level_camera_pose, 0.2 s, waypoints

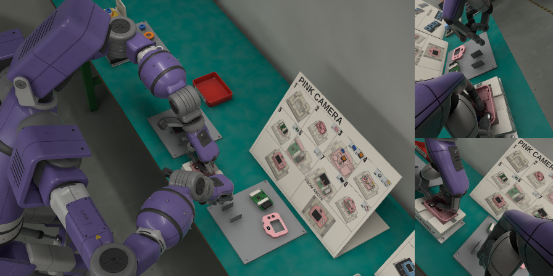R 27 1361 921, 0 100 1, 75 0 66, 0, tips 21 44 80, 17 48 125, 6 44 75, -10 40 66. L -18 1402 1076, -12 98 12, -69 -17 70, 6, tips 18 -31 107, 18 -61 108, 7 -43 70, -10 -40 63. Base. Camera 1437, 0 76 64, 100 0 0
R507840480500600501575500566000t500500500i500500500m500500500r500500500 L495850519488598512431483570006t500500500i500500500m500500500r500500500 B500500500

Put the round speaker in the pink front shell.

Ri499500500m500499500 L495848519488598512431483570007r500500501
